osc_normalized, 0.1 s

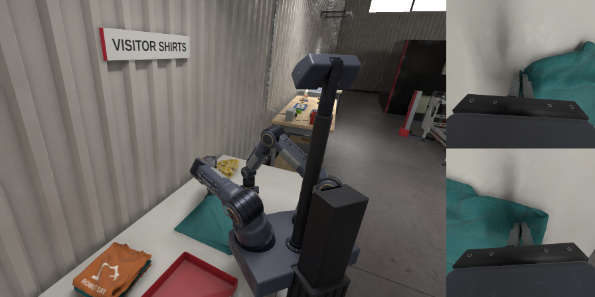R 456 -43 20, -6 -9 -99, -58 -81 10, 5. L 654 142 18, 0 0 -100, -71 -71 1, 5. Base. Camera -596 562 889, 86 -34 -39, -35 -93 4

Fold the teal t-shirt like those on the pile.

[-0.005, -0.005, -0.002, 0.000, 0.000, 0.000, 0.88, -0.005, -0.005, 0.000, 0.001, -0.005, 0.000, 1.00, 0.000, 0.000, 0.000]
